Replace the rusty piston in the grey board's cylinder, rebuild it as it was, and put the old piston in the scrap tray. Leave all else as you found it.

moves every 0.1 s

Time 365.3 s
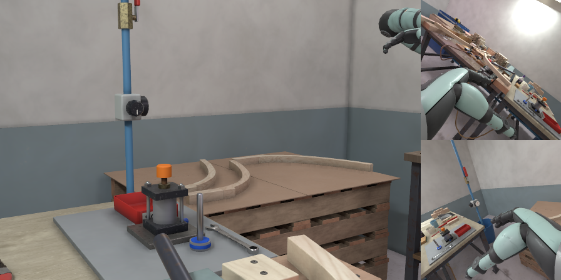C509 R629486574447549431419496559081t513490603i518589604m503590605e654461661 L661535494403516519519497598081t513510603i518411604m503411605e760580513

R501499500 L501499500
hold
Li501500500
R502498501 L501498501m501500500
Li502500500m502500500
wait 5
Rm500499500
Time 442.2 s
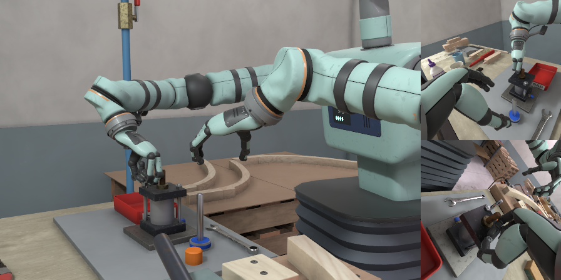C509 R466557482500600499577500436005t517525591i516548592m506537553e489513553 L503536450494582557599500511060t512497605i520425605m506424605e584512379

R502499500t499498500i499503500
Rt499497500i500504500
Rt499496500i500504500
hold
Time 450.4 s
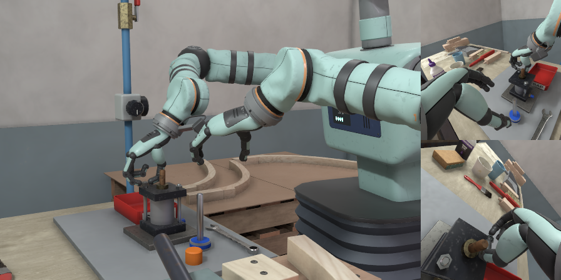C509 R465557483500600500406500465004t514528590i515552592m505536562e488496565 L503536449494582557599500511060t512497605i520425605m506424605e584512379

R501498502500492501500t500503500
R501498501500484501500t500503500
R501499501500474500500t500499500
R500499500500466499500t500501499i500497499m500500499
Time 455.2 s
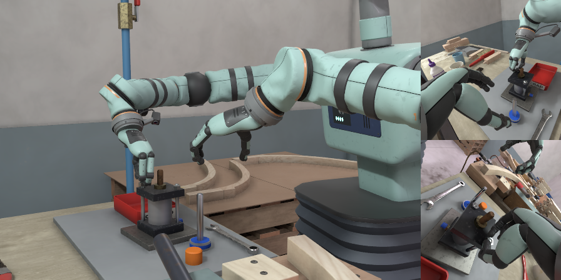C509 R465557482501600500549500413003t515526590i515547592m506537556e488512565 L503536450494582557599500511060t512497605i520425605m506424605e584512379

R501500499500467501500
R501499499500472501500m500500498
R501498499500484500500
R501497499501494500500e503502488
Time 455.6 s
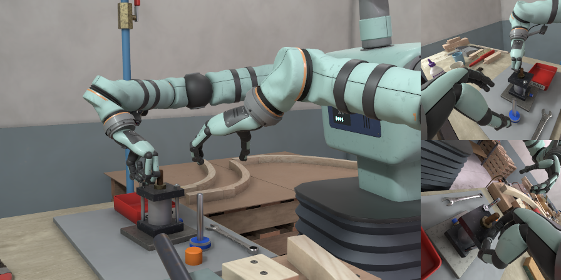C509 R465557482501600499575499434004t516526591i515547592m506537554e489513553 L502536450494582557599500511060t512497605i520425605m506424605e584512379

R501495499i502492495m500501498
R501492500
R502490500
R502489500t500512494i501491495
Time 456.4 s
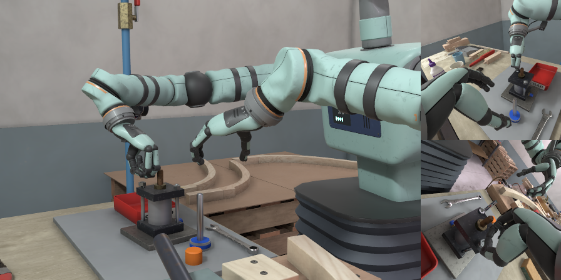C509 R465553481500600500575500434000t515532591i517543592m506537558e489512552 L503536449494582557599500511060t512497605i520425605m506424605e584512379

Rt500501500i499503500m500499507
Rt500494500i499509500
Rt500490500i499512500
Rt500491500i499510500
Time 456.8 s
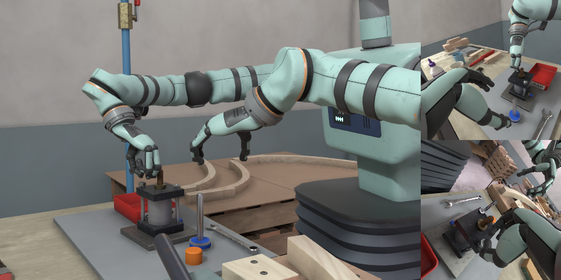C509 R465553481500600500575500434005t515527591i515553592m506536562e489512552 L503536449494582557599500511060t512497605i520425605m506424605e584512379

Ri499505500
hold
hold
R501501501
R501504501
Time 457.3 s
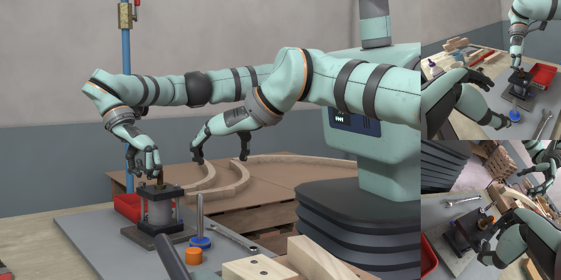C509 R465554481500600500575500434010t515523591i515555592m506536562e489512552 L503536449494582557599500511060t512497605i520425605m506424605e584512379

R501506502
R501507502
R501505501500501501500
hold
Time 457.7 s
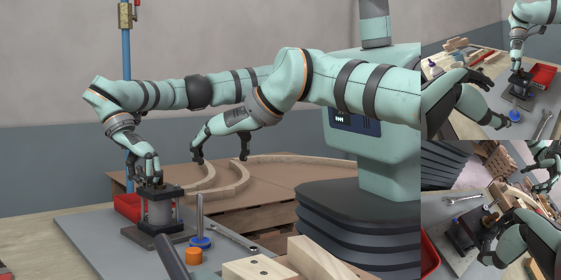C509 R465557481500600500575500434010t515523591i515555592m506536562e490514552 L503536449494582557599500511060t512497605i520425605m506424605e584512379

hold
R501498502499513500500
R500497501499527500500
R500497502500535500500
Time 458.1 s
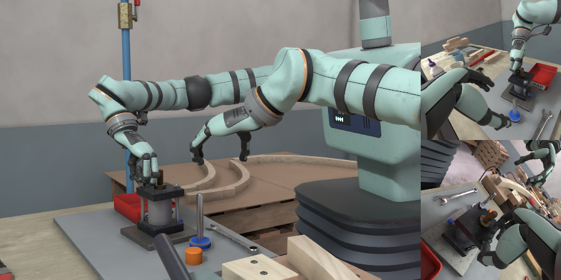C509 R464557481500600500560500420010t515523591i515555592m506536562e489514559 L503536449494582557599500511060t512497605i520425605m506424605e584512379

R500498502500540500500
R500499502499541500500
R500498501499540500500t500503500i500497500e500485524
R500498501499537499500t500505500i500495500
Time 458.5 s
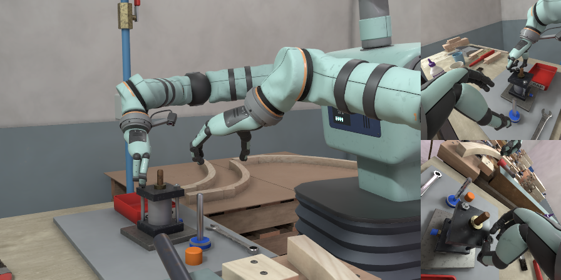C509 R464557482499600501504501400010t515523591i515555592m506536562e489511572 L503536450494582557599500511060t512497605i520425605m506424605e584512379

R500499500499531500500
R501499500500518500500i501495500
Rt500498500i501495500
R501499500500501500500i501495500
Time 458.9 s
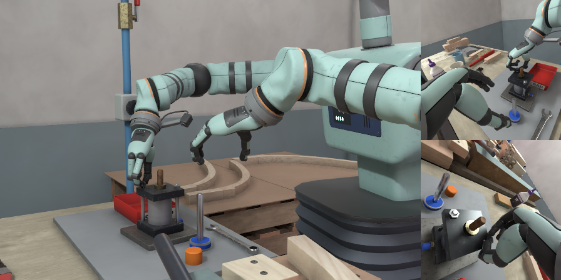C509 R464557482500600500474500403004t514526591i515549592m506536562e489506575 L503536450494582557599500511060t512497605i520425605m506424605e584512379

R501499500500498500500t500500499i500499499
R501498501500486500500t501505497i501497497m500500498
R501498501500473500500t501509496i501494496m500500497
R501499501500465500500t501509496i501493496
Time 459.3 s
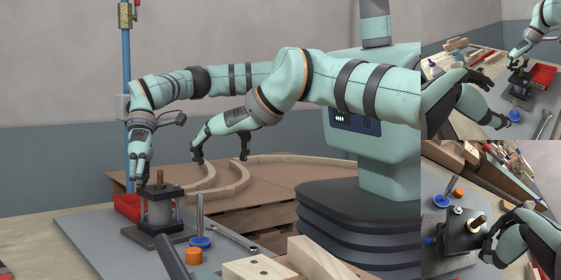C509 R464557482500600501495501400003t515526590i516548591m506536561e489509573 L503536450494582557599500511060t512497605i520425605m506424605e584512379

R501499500499460500500t501510496i501492496m500500497
R501499500499457500500m500500497
R502500500500457500500
R502500500500461500500m500500497
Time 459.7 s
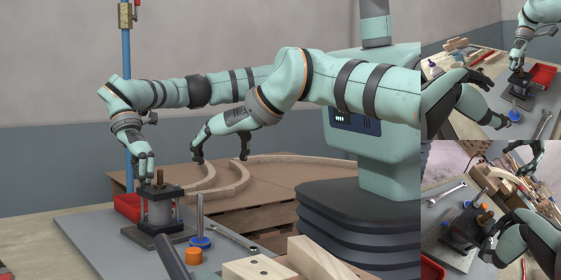C509 R464557482500600500554500416003t515526590i515548591m506536557e489514561 L503536450494582557599500511060t512497605i520425605m506424605e584512379

R502500499500468500500
R502498499500481500500
R502497500m500500498
R502495500
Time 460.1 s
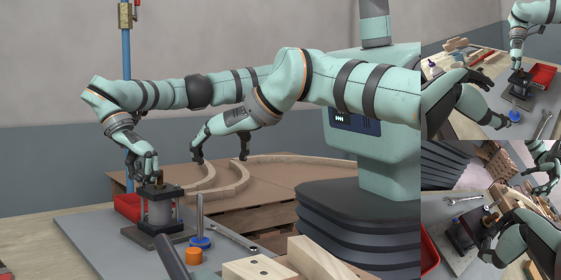C509 R464557482501600499577499437003t516526591i515547591m506536555e490513551 L502536450494582557599500511060t512497605i520425605m506424605e584512379

R502493500e500502495
R502490500t499510495m500501499
R502489500501500501500
R502492500t500508497i501495498m500501499
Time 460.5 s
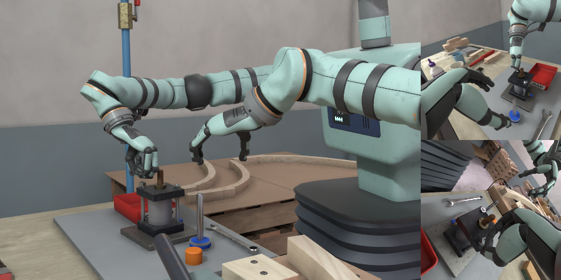C509 R464554481500600499578500437000t515533588i517542588m506537553e490513551 L502536449494582557599500511060t512497605i520425605m506424605e584512379

Ri501495499
Rt499501503i499500503m499499509
Rt499502502
Rt500503501m500500508
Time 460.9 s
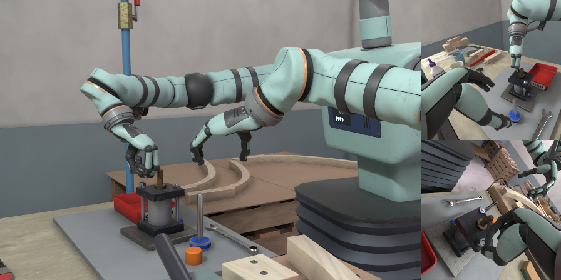C509 R464553481500600500577500437000t514533591i516542591m505536559e490513550 L503536449494582557599500511060t512497605i520425605m506424605e584512379

Rt500497500i499506500m500500502
Rt500491500i498511500m500501501
Rt500490500i499512500
hold
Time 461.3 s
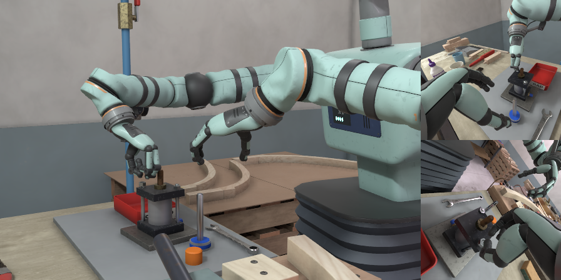C509 R465553481500600500577500437002t514528591i515550592m505536562e490513551 L503536449494582557599500511060t512497605i520425605m506424605e584512379

hold
hold
R501499501
R501503501
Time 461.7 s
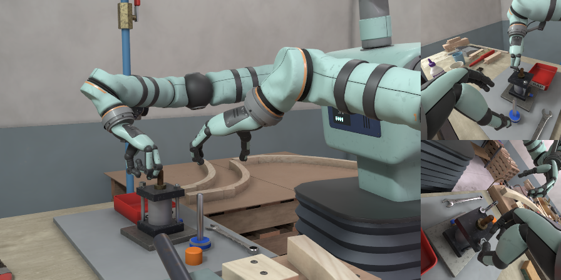C509 R464554481500600500577500437011t514523591i515556592m505537562e490513550 L503536449494582557599500511060t512497605i520425605m506424605e584512379

R501506502
R501507502
R501505501
R501502501
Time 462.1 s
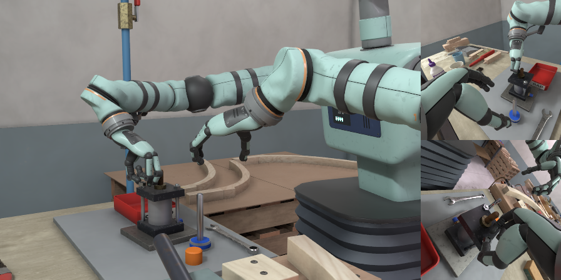C509 R464557481500600500577500437011t514523591i515556592m505537562e490515550 L503536449494582557599500511060t512497605i520425605m506424605e584512379

hold
hold
R501498502500514500500
R501498502500528500500
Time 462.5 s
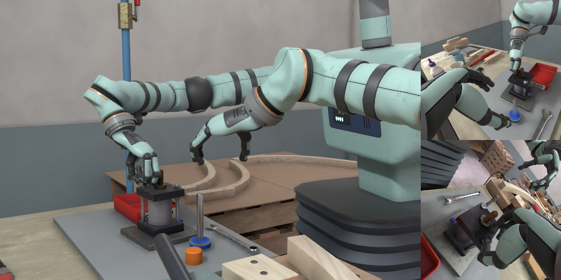C509 R464557481500600501567501426011t514523591i515556592m505537562e490515553 L503536449494582557599500511060t512497605i520425605m506424605e584512379

R500498502500535500500
R500498502500539500500
R501498502499541500500
R501498501499540500500t500503500i500497500
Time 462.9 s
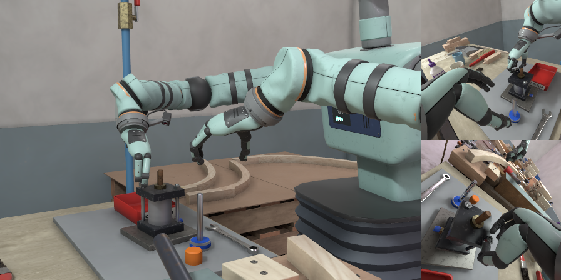C509 R464557482500600501514501401011t514523591i515556592m505537562e489515569 L503536450494582557599500511060t512497605i520425605m506424605e584512379

R500498500499537500500t500506500i500495500
R501499500499531500500i500495500e499486511
R501499501499518500500t500501500i500495500
Rt501497499i501495500
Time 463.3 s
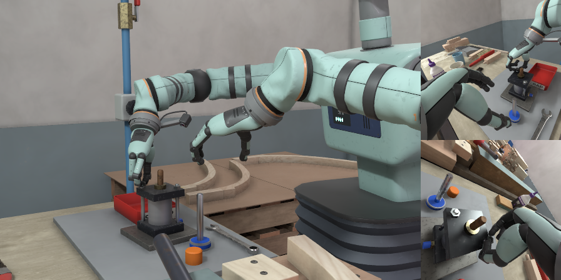C509 R464557482499600500478500402005t514526591i515550592m505537562e489510575 L503536450494582557599500511060t512497605i520425605m506424605e584513379

Ri501495500
R501499500500498500500t500499499i500499499
R501499501500487500500t500504499i500497498m500500499
R501499501501474500500t500508497i501494496m500500497
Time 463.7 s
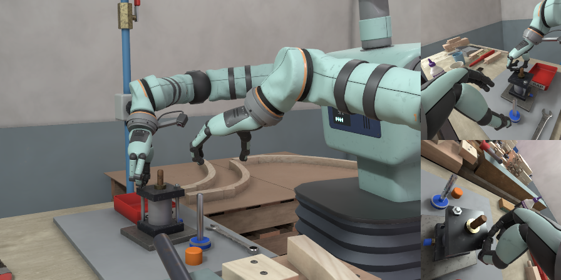C509 R464557481500600500491500400004t515526590i515548591m505537562e489511574 L503536449494582557599500511060t512497605i520425605m506424605e584512379

R502499501500465500500t501509496i502492495
R502499500500460500500m500500497
R501499500500459500500t501509496i502491495m500500497
R502499500500459500500i501491496
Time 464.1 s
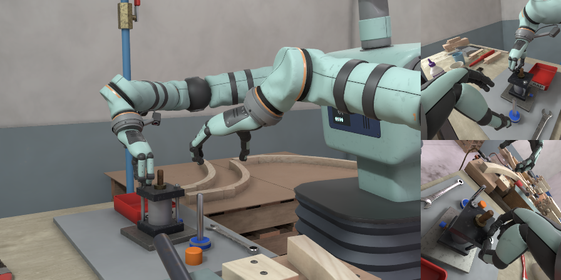C509 R464557481500600500549500413003t515526590i517547591m505537558e489515564 L502536450494582557599500511060t512497605i520425605m506424605e584512379

R502499500500462500500m500500497
R502499500500468500500
R502498500500481500500
R502496500m500500498
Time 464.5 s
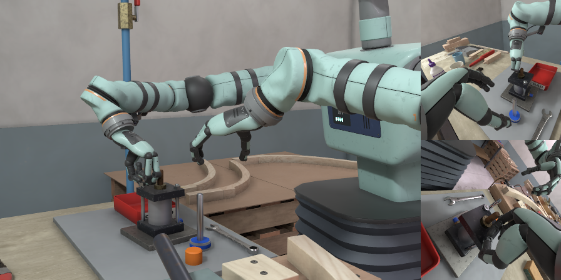C509 R464557481501600499577499437003t515526590i517547592m505537555e490515551 L503536450494582557599500511060t512497605i520425605m506424605e584512379

R502494500
R502492500
R502491500m500501498
R501491501
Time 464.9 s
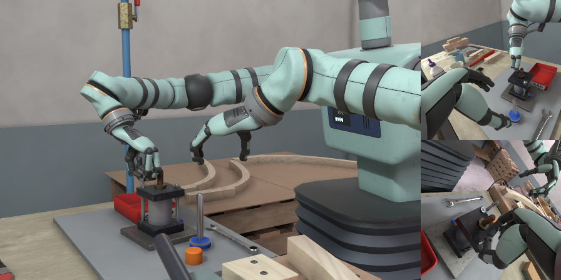C509 R465555481500600500578499437004t515526590i516547592m505537554e490513550 L503536450494582557599500511060t512497605i520425605m506424605e584512379

R501494501
hold
hold
R495489504
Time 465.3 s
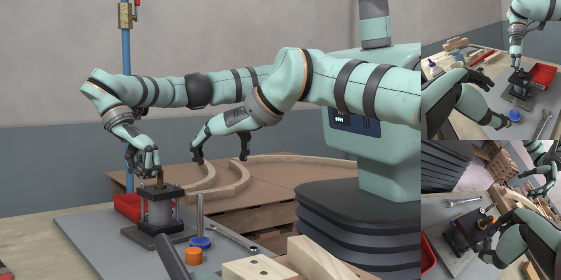C509 R464553481500600500578500437004t515526590i516547592m505538552e490513550 L503536449494582557599500511060t512497605i520425605m506424605e584512379

R492482507500501501500t501508496i500493495
R501486511500507501500i500494496e498501516
R513494516500514500500t501508497
R519499519500517500500t501507497
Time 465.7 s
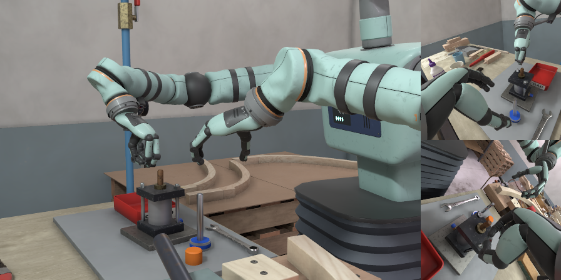C509 R466549486499600500568501427004t515526590i515547592m505538552e489512558 L503536449494582557599500511060t512497605i520425605m506424605e584512379

R522501520500517500500i501494497
R524502519500517499500
R524502518500517499500
R524502518500517499500
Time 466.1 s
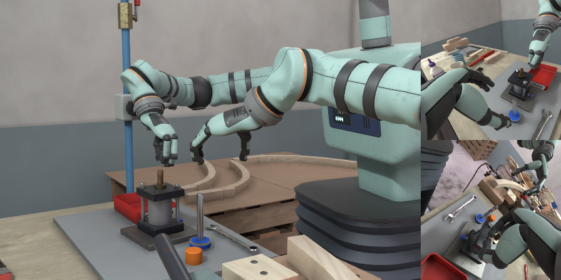C509 R476550494499600501547501412004t515526590i515547592m505538552e490515578 L503536450494582557599500511060t512497605i520425605m506424605e584512379

R523503519500517499500
R521506518500517499500
R519508515500516499500
R518513514500514500500
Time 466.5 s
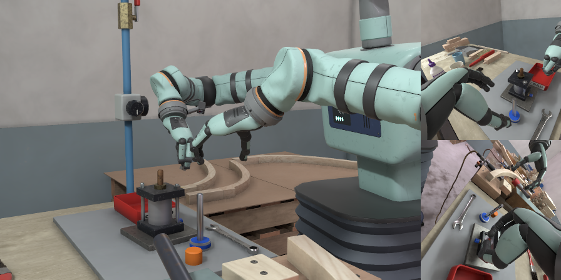C509 R485553501499600500523501403004t515526590i515547592m505538552e494516592 L503536450494582557599500511060t512497605i520425605m506424605e584512379

R516521513500511500500
R512532509500506499500
R508542505
R504547503500500500500
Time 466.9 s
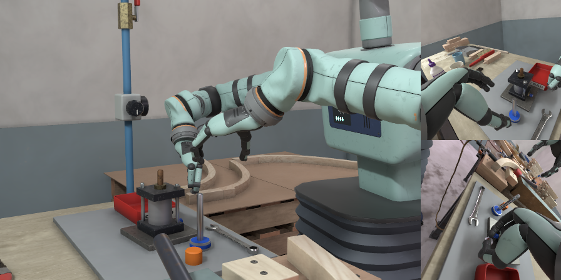C509 R489569504500600500516500401004t515526590i515547592m505538552e498523598 L503536450494582557599500511060t512497605i520425605m506424605e584512379

R501545502
R501531501
R501517500
R501508500
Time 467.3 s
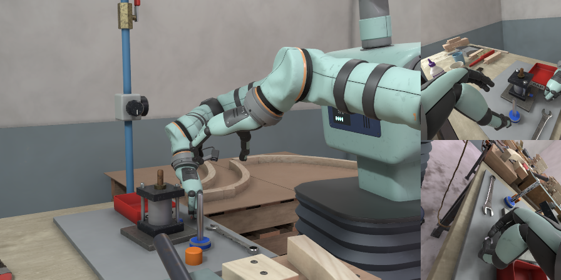C509 R489581504500600500516500401004t515526590i515547592m505538552e501531597 L502536450494582557599500511060t512497605i520425605m506424605e584512379

R501504501
R501502501
hold
Rt500504499i501496499
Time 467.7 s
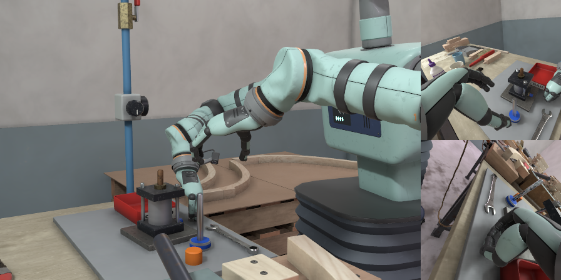C509 R489583504500600500516500401000t516532588i516542589m505538552e501532597 L503536450494582557599500511060t512497605i520425605m506424605e584512379

Rt499503500
Rt499501502i500500502m500499510
Rt499502502
R501498500t499503501
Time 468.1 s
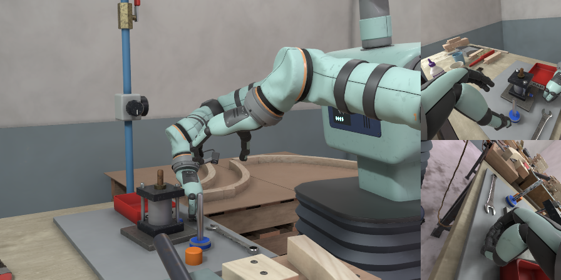C509 R489583504500600500516500401000t515533590i516543592m505537561e501532597 L503536450494582557599500511060t512497605i520425605m506424605e584512379

Rt500504500m500500503
Rt500501499i500498499
Rt500502498i500496498m500500499
Rt500500499i500498499m500500499
Rt500495500i499506500m500501500
Rt500490500i499512500m500500501
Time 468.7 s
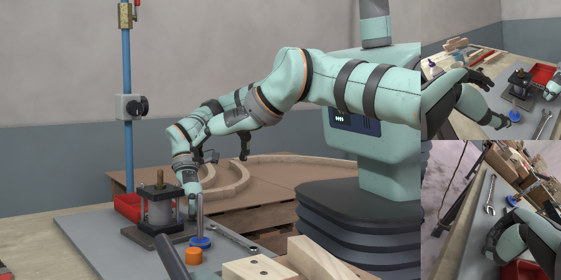C509 R489583504500600500516500401000t514532590i516543592m505537561e501532597 L503536450494582557599500511060t512497605i520425605m506424605e584512379

Rt500490501i498513500
Ri499509500
Rt500497500
hold
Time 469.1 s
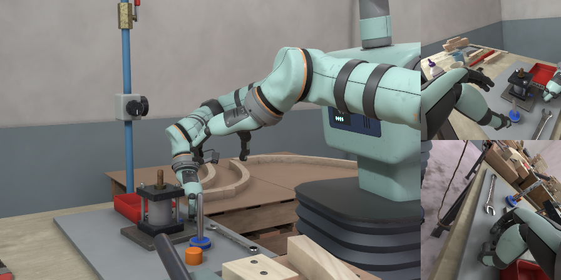C509 R489583504500600500516500401011t514523591i514556591m505537562e501532597 L503536450494582557599500511060t512497605i520425605m506424605e584512379

hold
R501495501
R501489501
R501476500
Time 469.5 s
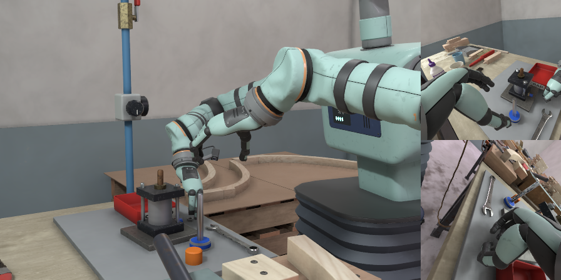C509 R489580504500600500516500401011t514523590i514556592m505537562e501531597 L503536450494582557599500511060t512497605i520425605m506424605e584512379

R501461500
R501452500
R501449500
R499451496
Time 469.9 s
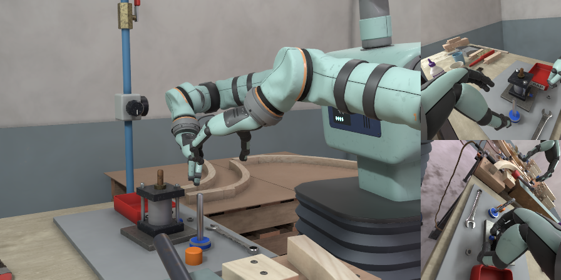C509 R489559504500600500516500401011t514523590i514556592m505537562e497520598 L503536450494582557599500511060t512497605i520425605m506424605e584512379

R498454490500501500500
R496466484500507500500
R495481480500513500500
R494491476499516500500
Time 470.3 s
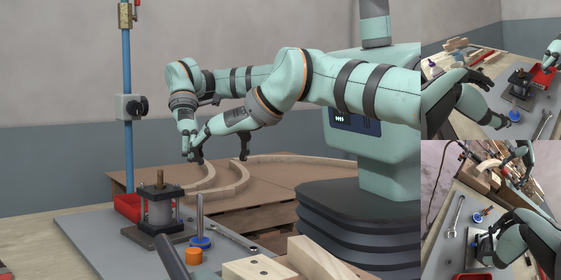C509 R487548496500600501502501400011t514523590i514556592m505537562e493511592 L503536450494582557599500511060t512497605i520425605m506424605e584512379

R493497472499517500500
R491500470500518500500
R491502469500517500500
R493506473499514501500
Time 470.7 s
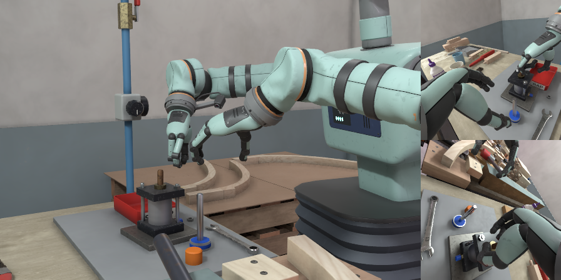C509 R483548483501600501477501403011t514523590i514556592m505537562e490510580 L503536450494582557599500511060t512497605i520425605m506424605e584512379

R496512481499511501500
R498515491
R500515498500502501500
R501509501
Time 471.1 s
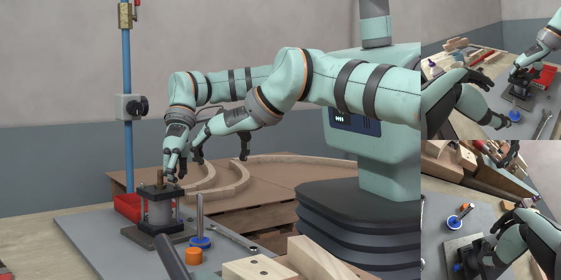C509 R482555479500600501469501405011t514523590i514556592m505537562e489513575 L503536450494582557599500511060t512497605i520425605m506424605e584512379

hold
R500499501499500500500
hold
R501499501
